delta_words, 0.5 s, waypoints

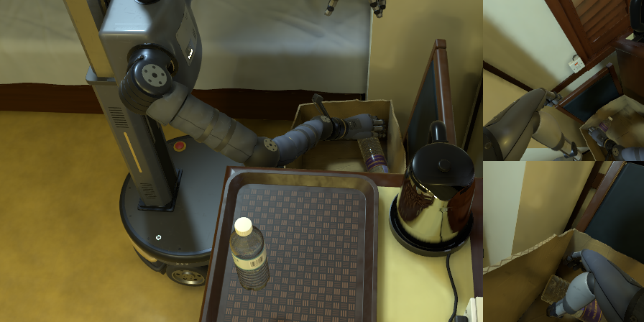R 201 1637 1278, 23 92 32, 94 -29 16, 87, tips 15 -5 124, 21 97 125, 4 98 125, -13 98 122, -27 98 106. L 146 1064 1185, 0 100 0, -99 0 13, 96, tips 15 12 123, 21 -106 124, 4 -106 125, -13 -107 122, -28 -104 102. Camera 2189, -9 81 59, 99 11 0

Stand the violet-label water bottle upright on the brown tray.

R right 9 down 23 near 25 cw 1 tipright 1 close 8t500504500i500497500m500496500r500497500l500498501 L down 1
